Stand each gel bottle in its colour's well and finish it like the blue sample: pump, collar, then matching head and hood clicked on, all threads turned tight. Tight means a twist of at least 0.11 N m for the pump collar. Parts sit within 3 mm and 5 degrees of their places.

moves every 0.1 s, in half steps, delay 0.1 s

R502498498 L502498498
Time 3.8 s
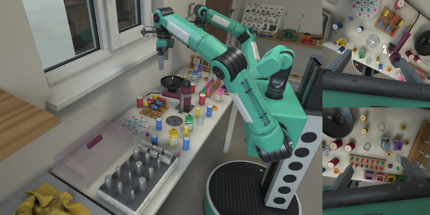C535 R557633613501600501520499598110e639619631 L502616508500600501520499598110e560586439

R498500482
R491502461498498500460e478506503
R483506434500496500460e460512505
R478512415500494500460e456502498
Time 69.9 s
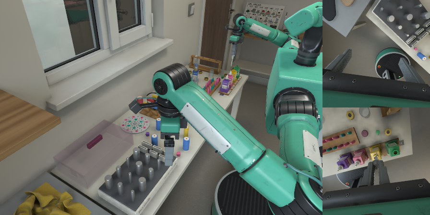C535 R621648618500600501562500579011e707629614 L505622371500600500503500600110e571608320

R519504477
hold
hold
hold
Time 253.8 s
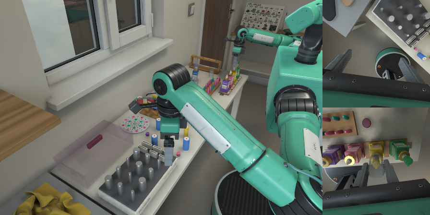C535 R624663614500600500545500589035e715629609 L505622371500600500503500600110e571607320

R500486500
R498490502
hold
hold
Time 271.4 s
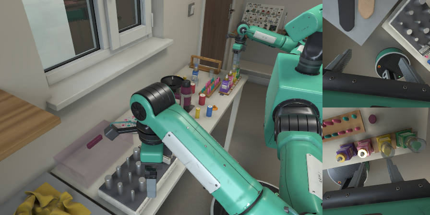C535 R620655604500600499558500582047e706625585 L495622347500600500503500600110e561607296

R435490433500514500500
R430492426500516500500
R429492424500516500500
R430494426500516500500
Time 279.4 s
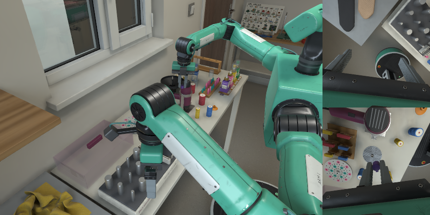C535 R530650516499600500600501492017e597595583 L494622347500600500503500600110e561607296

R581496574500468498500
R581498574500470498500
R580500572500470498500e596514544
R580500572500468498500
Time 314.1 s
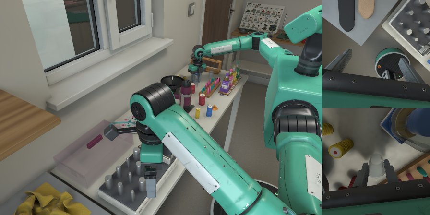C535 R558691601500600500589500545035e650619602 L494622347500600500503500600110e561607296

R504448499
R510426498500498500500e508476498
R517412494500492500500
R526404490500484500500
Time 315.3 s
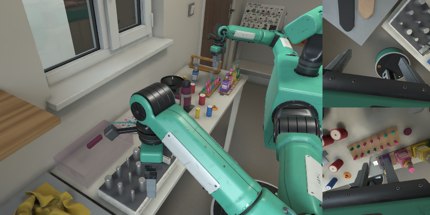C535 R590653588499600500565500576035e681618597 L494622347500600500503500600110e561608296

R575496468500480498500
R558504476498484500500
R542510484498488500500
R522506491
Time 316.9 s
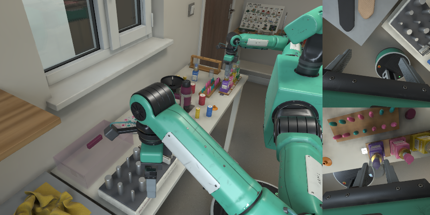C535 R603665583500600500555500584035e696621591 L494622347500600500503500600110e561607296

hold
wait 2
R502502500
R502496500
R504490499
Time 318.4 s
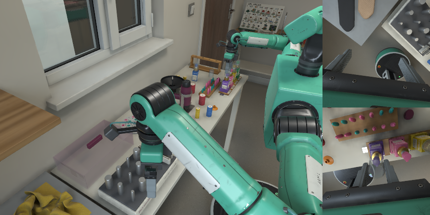C535 R603662583500600500555500584035e696621591 L494622347500600500503500600110e561607296

R502522500
R502514500
hold
hold
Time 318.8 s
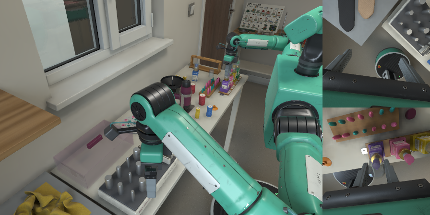C535 R603666583500600500555500584035e696621591 L494622347500600500503500600110e561607296

hold
R502510500
R502520500
R502522500
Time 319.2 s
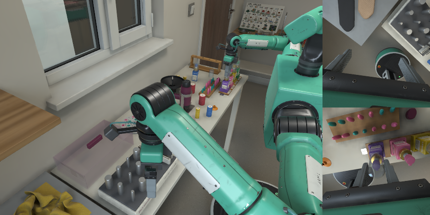C535 R603668583500600500555500584035e696621591 L494622347500600500503500600110e561607296

R502522500
R502522500
R502530500e500508500 Le498500500
R502530498
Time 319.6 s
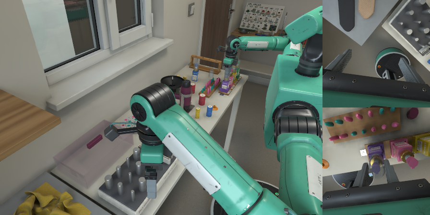C535 R603670583500600501555500584035e696621591 L494622346500600500503500600110e561607296

R502530500
hold
hold
R504516499
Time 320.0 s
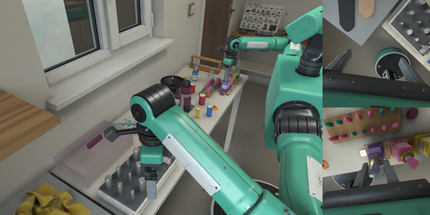C535 R603670583499600501555499584035e696622591 L494623346500600500503500600110e561607296

R504506499
R502496498
R502490498
R503488497
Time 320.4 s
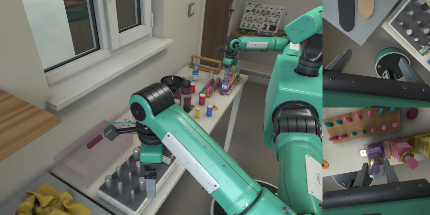C535 R603670583500600500555500584035e696622591 L494622347500600500503500600110e561608296

hold
hold
hold
R502502498
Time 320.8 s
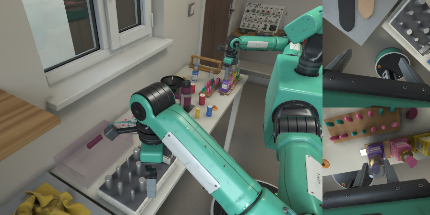C535 R603669583499600501555500584035e697622590 L494622347500600500503500600110e561608296

R502506498498500498513
R502506498
hold
R502500500500500500500
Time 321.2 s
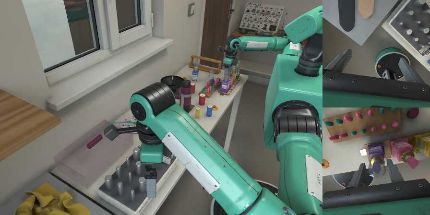C535 R603670583500600500555500584048e696622591 L494622347500600500503500600110e561608296

hold
hold
R502478500
R501454504
R496436517
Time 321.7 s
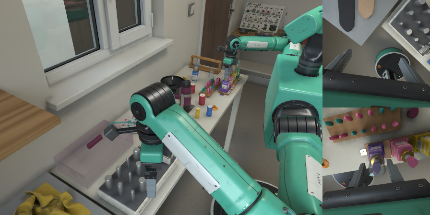C535 R603667583500600500555500584048e696622591 L494622347500600500503500600110e561608296

R492432537500502500503
R488456562500504500500
R482486582500506500500
R479514589500506500500
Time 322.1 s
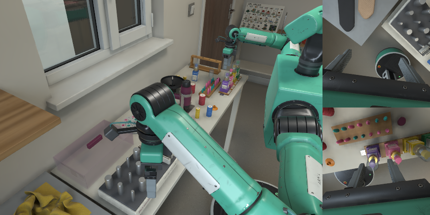C535 R601656593500600500556500583051e692620593 L494622347500600500503500600110e561608296

R479530587502506500500
R480540585502506500500
R480546585502506502500
R480548585502506502500
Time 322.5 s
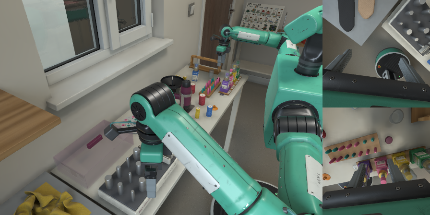C535 R596662612500600499560500580051e686619595 L494622347500600500503500600110e561608296

R482546584502506502500
R483542576502506500500
R484536565502506500500
R489528552e471494509
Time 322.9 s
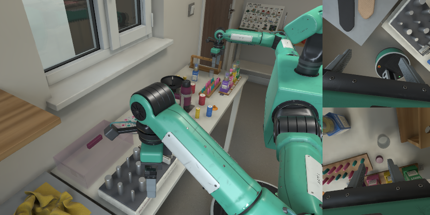C535 R592672629500600499564500577051e679619598 L494622347500600500503500600110e561608296

R494520538502502502500e479494505
R498512519e486496503
R499504504
hold
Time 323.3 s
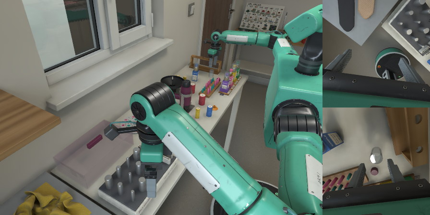C535 R590676636500600500565500576051e676618598 L494622347500600500503500600110e561607296

hold
R502518500
R502538500
R500550500
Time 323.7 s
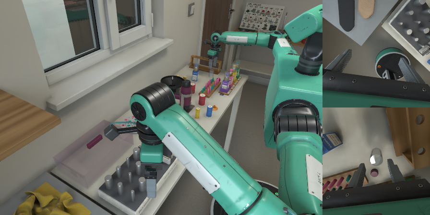C535 R590680636500600500565500576051e676618598 L494622347500600500503500600110e561607296

R502552498
R502542498
R502528500
R502514500
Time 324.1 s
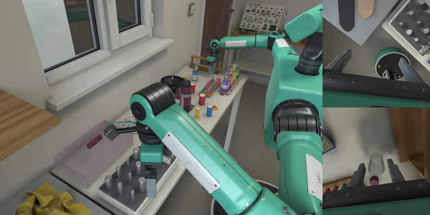C535 R590690636500600500565500576051e675619599 L494622347500600500503500600110e561607296

hold
hold
R502498500500502500460
R502498500500502500460
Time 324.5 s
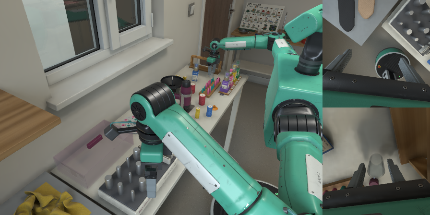C535 R590691636500600500565500576041e675619599 L494622347500600500503500600110e561607296

R500498498500500500460
hold
R502498500
hold
R502498500
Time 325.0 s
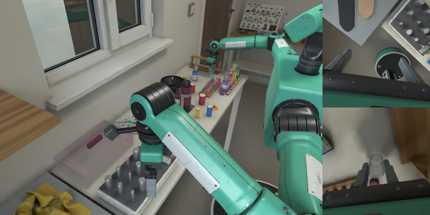C535 R590691636500600500565500576034e675619599 L494622347500600500503500600110e561607296

hold
hold
R502476498
R502452498
R505430495
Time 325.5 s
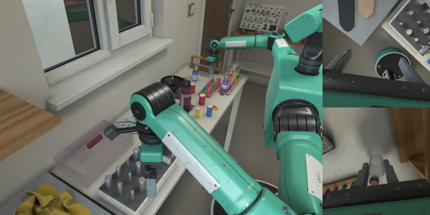C535 R590686636500600500565500576034e676619599 L494622347500600500503500600110e561607296

R508418490
R514410482
R518412471
R527420459
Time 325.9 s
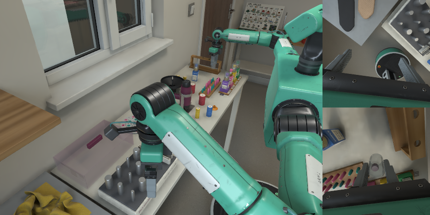C535 R593667632500600500565500576034e680618597 L494622347500600500503500600110e561607296

R533430447
R542446435
R547462426
R550476421
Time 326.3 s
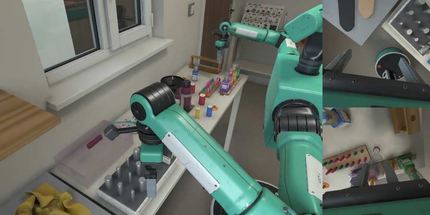C535 R601655619500600501565499576034e690618594 L494622347500600500503500600110e561607296

R549486419e549510474
R545492426e544512476
R539496436e536512479
R530502452496498501500
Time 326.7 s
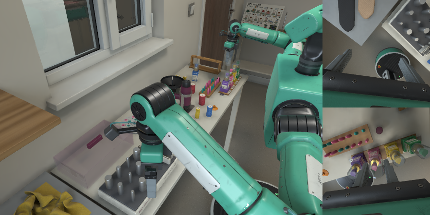C535 R611653603500600501565499576034e700620588 L494622347500600500503500600110e561607296

R521510464
R510508481
R505502493
hold
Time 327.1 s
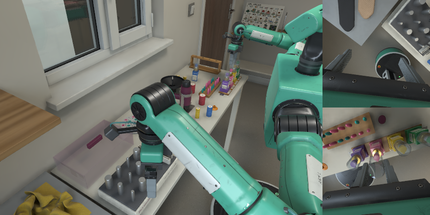C535 R613654599500600500565500576034e704621586 L494622347500600500503500600110e561607296

hold
R502512500
R502526500
R502534500
R502534500
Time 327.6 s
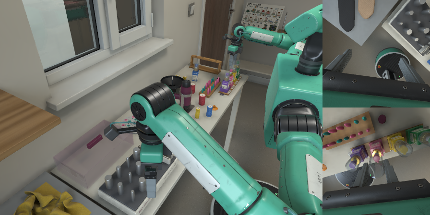C535 R613658599500600500565500576034e705621586 L494622347500600500503500600110e561607296

R502530500
R502526498
R502520498
R502512500
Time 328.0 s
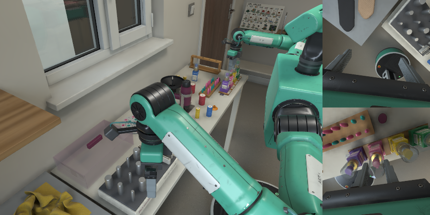C535 R613665599500600500565500576034e706620585 L494622347500600500503500600110e561607296

hold
hold
R500500500
R502500500
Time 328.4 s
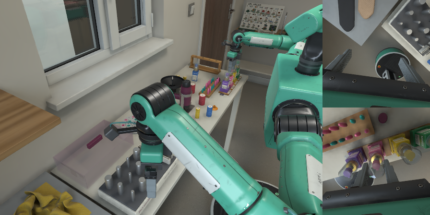C535 R613666599500600500565500576034e706620585 L494622347500600500503500600110e561607296

R502508500
R502518500
R502522498
R502522498e498504500
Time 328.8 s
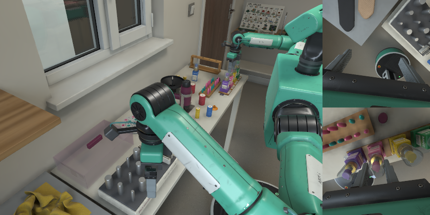C535 R613669599500600500565500576034e706620585 L494622347500600500503500600110e561607296

R502524500e498506500
R502532500
R502534500
hold
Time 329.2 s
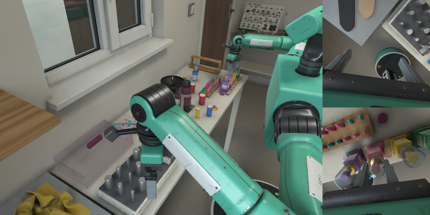C535 R613670599500600501565499576034e706621585 L494622346500600500503500600110e561607296

hold
R502518500
R502506500
R502498498
R502490498498500500500
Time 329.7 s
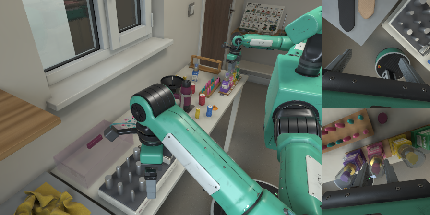C535 R613670599500600501565499576034e706621585 L494622347500600500503500600110e561607296

R502488498
hold
hold
hold
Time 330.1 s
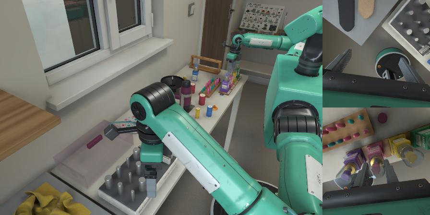C535 R613668599500600501565499576034e706621585 L494622347500600500503500600110e561608296

R502502498
R502506498498500500514
R502506498
hold
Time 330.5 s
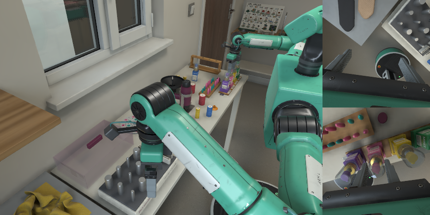C535 R613669599500600500565500576048e706620585 L494622347500600500503500600110e561608296

hold
hold
hold
hold
R502480500
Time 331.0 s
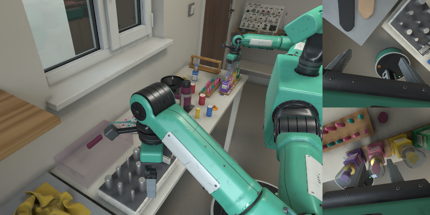C535 R613669599500600500565500576048e706620585 L494622347500600500503500600110e561608296

R502458500
R500440498
R500430498
R502430500
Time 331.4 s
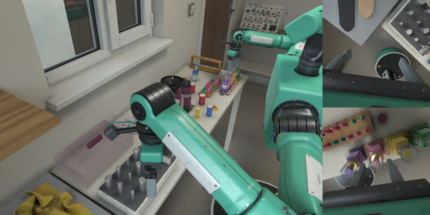C535 R613660599500600500565500576048e704620586 L494622347500600500503500600110e561608296

R502438500
R502448500
R502460500
R502478500
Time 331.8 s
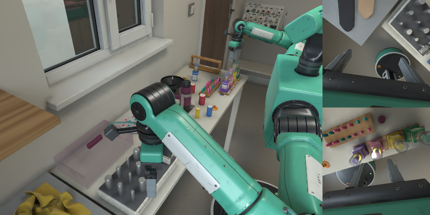C535 R613647599500600500565500576048e702620588 L494622347500600500503500600110e561608296

R502494500
hold
hold
hold
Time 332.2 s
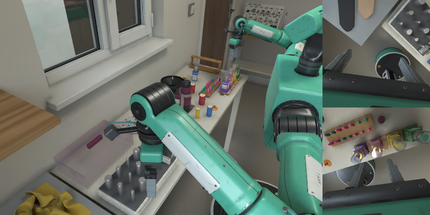C535 R613646599500600500565500576048e701620588 L494622347500600500503500600110e561608296

hold
hold
hold
hold
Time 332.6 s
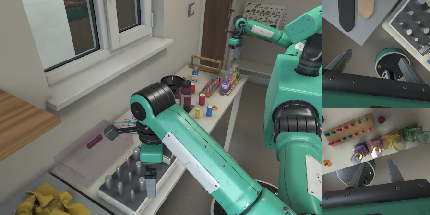C535 R613646599500600500565500576048e701620588 L494622347500600500503500600110e561608296

hold
hold
hold
hold
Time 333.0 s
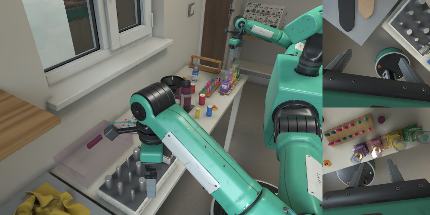C535 R613646599500600500565500576048e701620588 L494622347500600500503500600110e561608296

done
